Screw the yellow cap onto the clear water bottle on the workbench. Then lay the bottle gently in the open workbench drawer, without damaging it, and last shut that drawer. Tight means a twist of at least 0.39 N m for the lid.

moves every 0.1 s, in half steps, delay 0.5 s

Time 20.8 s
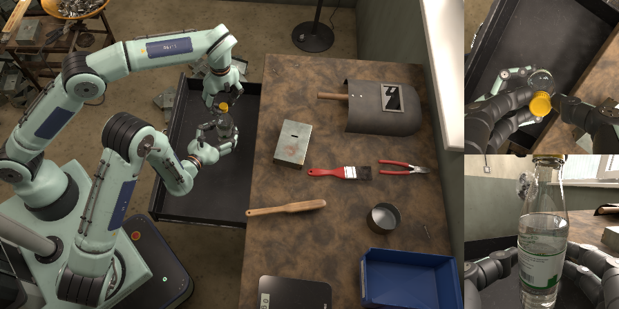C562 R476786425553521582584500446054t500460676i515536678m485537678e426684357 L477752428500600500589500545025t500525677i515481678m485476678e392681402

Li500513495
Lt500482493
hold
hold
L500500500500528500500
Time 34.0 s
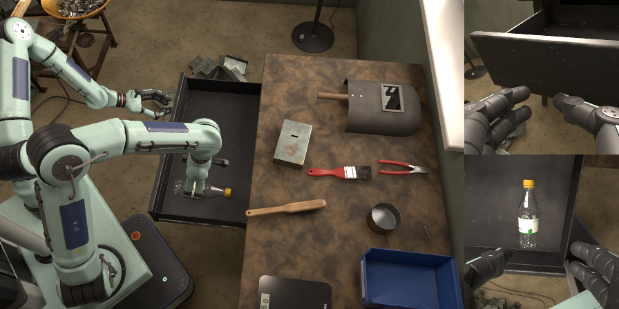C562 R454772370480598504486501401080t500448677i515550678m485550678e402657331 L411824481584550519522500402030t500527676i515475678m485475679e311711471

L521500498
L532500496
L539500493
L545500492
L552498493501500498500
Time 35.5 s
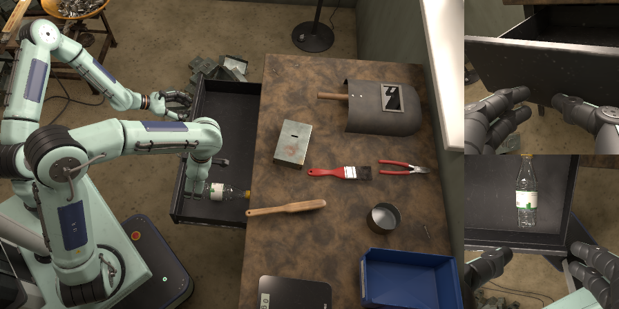C562 R454771369479598503487500401080t500448677i515550678m485550678e402657331 L445824476585549518521500402029t500526676i515475678m485475679e339715471

L620498482t500504501
L620498482
L613500482501500498500
L602500484e583518449
L585498487e575508446
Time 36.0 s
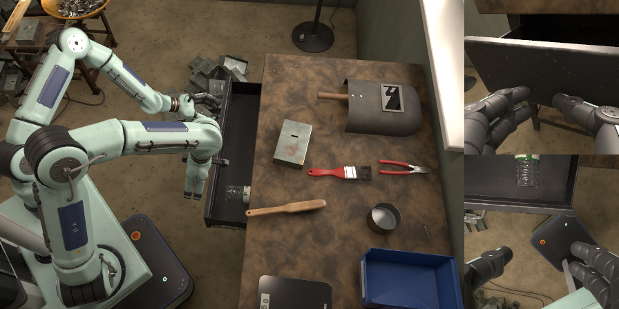C562 R454771369479598503487500401080t500448677i515550678m485550678e402657331 L471824473586548518521500402030t500526677i515475678m485475679e361721466

L570496488e565506450
L553498491e549504459
L539498493t500503500e538504468
L531498495t500502500e528504474
L528498495e523504477
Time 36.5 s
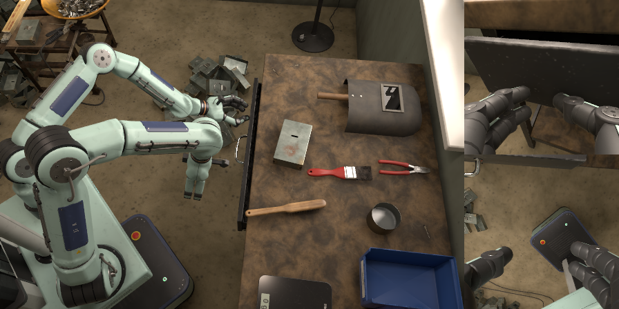C562 R454771369479598503487500401080t500448677i515550678m485550678e402657331 L499825469586547518521500402031t500528677i515475678m485475679e382726454

L530498496e523506477
L530498496e525506476
L528498495e523508477
L524498497t500502501e519506479
L516500499t500500501e517504483
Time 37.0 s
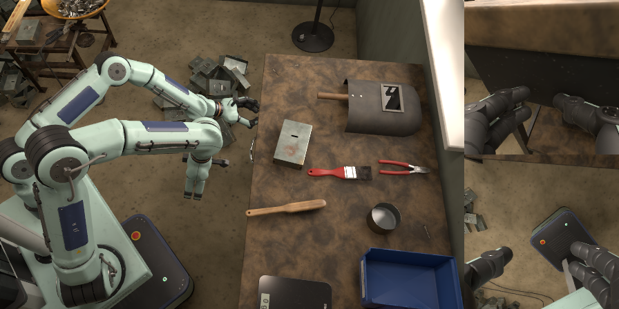C562 R454771369479598503487500401080t500448677i515550678m485550678e402657331 L510824467586547519521500402031t500528676i515475678m485475679e390727447

Lt500498500e509502491
hold
L503500502
hold
hold
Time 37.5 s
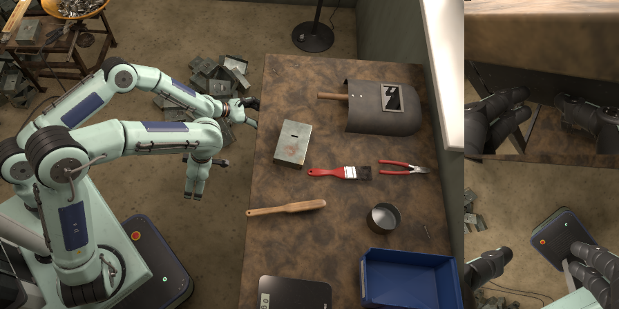C562 R454771369479598503487500401080t500448677i515550678m485550678e402657331 L517824467586547519521500402032t500529677i515475678m485475679e396729442

L507500500
L513500499t500500499
hold
hold
Lt500503501
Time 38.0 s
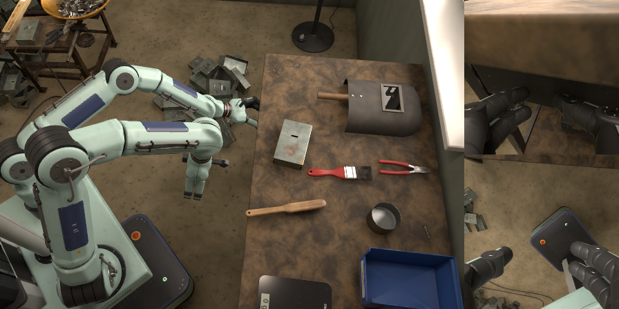C562 R454771369479598503487500401080t500448677i515550678m485550678e402657331 L517824466586547519521500402030t500527677i515475678m485475679e396729441

Lt500503502
L508498503
L489492505t500508502i500495500m500496499
L456480510t500514502i500492500m500492499
L423474512t500515501i500489501m500489500
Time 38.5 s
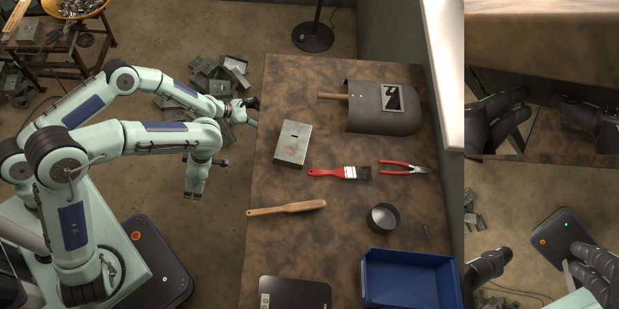C562 R453771369479598503487500401080t500448677i515550678m485550678e402657331 L518825466586548518521500402028t500525675i515475678m485475679e396729441

L410470512t500509500i500491500m500490500e448438532
L411474511t500503499i500494500
L413474512
R501500498 L431478510t500499500
L465488505
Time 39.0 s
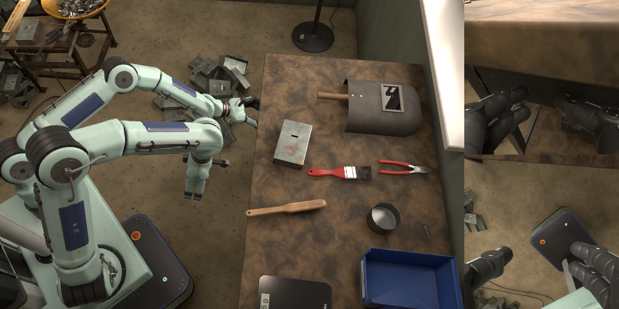C562 R454771369479598503486500401080t500448677i515550678m485550678e402657331 L513822467586547519521500402043t500534677i515470678m485470678e392722444

hold
L500502500
hold
hold
hold
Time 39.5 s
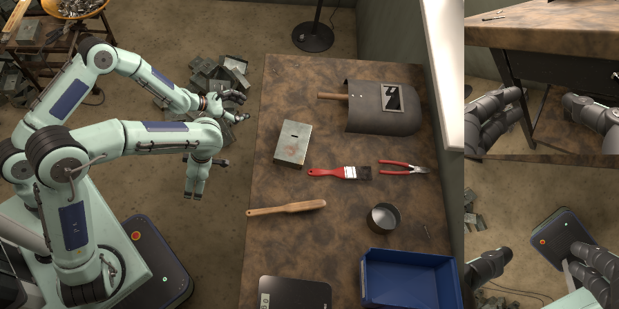C562 R454771369479598503487500401080t500448677i515550678m485550678e402657331 L492815470586547519522500402056t500540676i515462678m485462678e381711449

R500500500
hold
hold
hold
hold
